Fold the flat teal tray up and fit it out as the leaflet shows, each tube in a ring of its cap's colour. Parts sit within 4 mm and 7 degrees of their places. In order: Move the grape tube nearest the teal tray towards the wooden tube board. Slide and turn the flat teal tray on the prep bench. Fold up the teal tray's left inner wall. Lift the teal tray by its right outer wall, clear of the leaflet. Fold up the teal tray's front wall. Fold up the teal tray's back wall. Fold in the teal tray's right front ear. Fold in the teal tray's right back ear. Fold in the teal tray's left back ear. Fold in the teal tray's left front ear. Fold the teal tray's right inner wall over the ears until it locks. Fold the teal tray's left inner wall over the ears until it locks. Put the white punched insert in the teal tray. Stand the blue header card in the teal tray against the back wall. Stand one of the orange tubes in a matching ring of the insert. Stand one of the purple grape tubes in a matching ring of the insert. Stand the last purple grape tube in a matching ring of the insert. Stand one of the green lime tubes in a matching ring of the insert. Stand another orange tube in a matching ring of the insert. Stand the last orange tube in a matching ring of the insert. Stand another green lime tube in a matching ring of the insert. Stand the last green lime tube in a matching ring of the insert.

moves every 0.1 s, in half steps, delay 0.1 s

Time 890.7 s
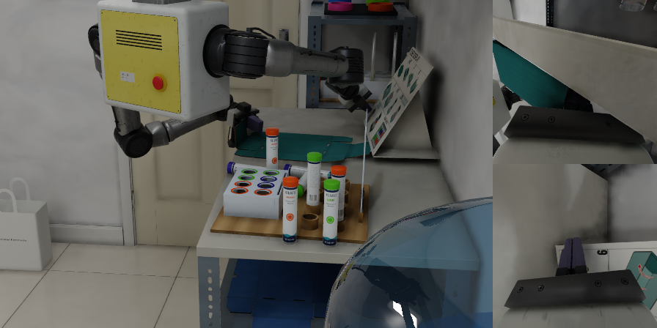C520 R604656820561564546572430502000e568600722 L511658771566517427574499567000e409665767

R518502509
R516504508
R514506504
hold
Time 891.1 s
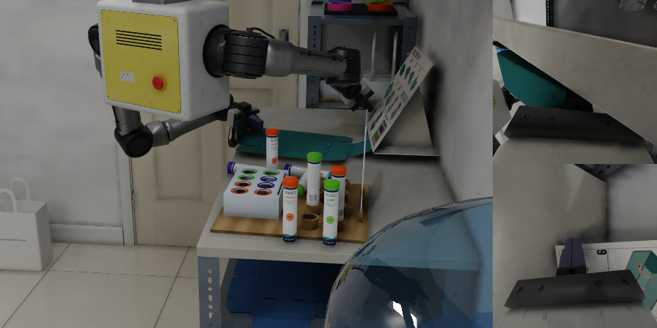C520 R605656821561565546572431502000e567600723 L511658771566517427574498567000e409665767

R512504500
hold
hold
hold
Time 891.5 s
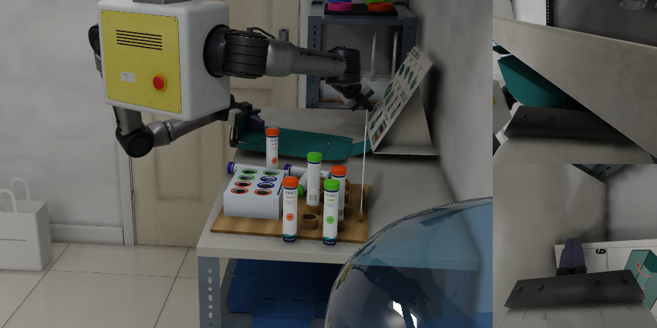C520 R606656822561565546572431502000e567600723 L511657771566516427575498566000e410665767

hold
hold
hold
hold
